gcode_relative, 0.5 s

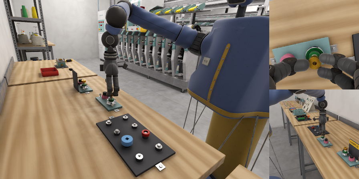R 697 -45 70, 0 -1 -100, -7 100 -1, 16, tips 0 -21 159, 15 19 161, -15 18 160. Camera 770 657 365, -25 -90 -36, -97 25 5

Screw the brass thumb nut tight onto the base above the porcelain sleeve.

G91 G1 X-1.2 Y0.4 Z-0.1 A0.2 B-0.3 C-50.5 S1.4
